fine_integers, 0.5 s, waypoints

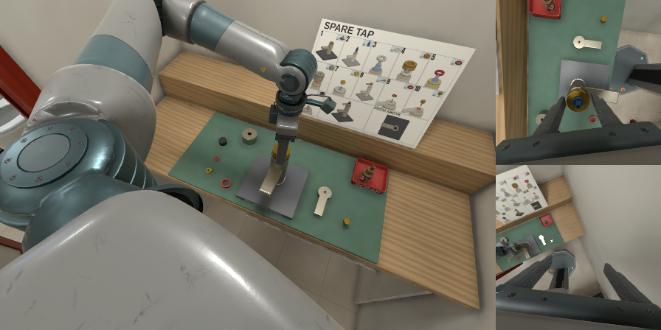R 463 -182 776, 4 -13 -99, -22 -97 12, 128. L 471 270 183, 0 0 -100, -82 -57 0, 64. Base. Head 44 56. Camera 106 51 718, 40 39 -83, 70 -72 0
46323,-18187,77623,29921,-3350,806,12800,47102,26962,18266,27806,-14605,56,6350,0,0,0,7715,9716

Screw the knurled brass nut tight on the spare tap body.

46266,-18130,77642,29918,-3351,774,12800,47127,26999,18317,31253,3273,40,6350,18,-37,-7,7695,9712
